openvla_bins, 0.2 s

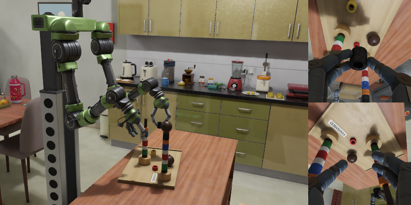R -79 163 1409, 24 83 50, -71 -20 68, 42, tips 0 -30 145, 12 29 147, -12 29 147. L 34 119 1592, -6 99 -15, 100 5 -8, 23, tips 0 20 144, 12 -21 146, -12 -19 146. Camera 1547, 3 -97 -25

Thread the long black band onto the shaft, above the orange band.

128 128 128 128 128 128 85 128 128 128 128 128 128 128 128 128 113 103 107 128 132 129 16 128 128 128 128 128 128 128 128 128
